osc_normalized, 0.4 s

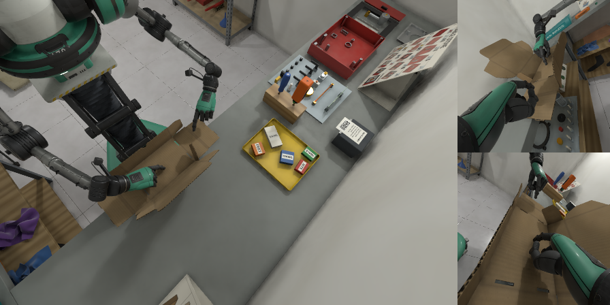R 467 -41 823, 1 11 -99, 18 98 11, 0, tips 33 78 94, 28 110 121, 5 41 64, -9 38 59, -22 38 54. L 402 276 843, 20 -30 -93, -53 77 -36, 0, tips 33 -78 94, 28 -110 122, 6 -40 64, -10 -38 58, -22 -37 54. Base. Camera 813 1 1673, -24 30 -92, 68 73 6

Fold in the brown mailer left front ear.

[0.000, 0.000, 0.000, 0.000, 0.000, 0.000, 1.00, 0.000, 0.000, 0.000, 0.007, 0.004, 0.000, 0.000, 0.000, 0.000, 0.000, 0.000, 0.000, 0.000, 0.000, 0.000, -0.143, 0.057, -0.018, 0.008, 0.005, 0.012, 1.00, 0.000, 0.000, 0.000, 0.000, 0.000, 0.000, 0.000, 0.000, 0.000, 0.000, 0.000, 0.000, 0.000, 0.000, 0.000, 0.000, 0.000, 0.000]
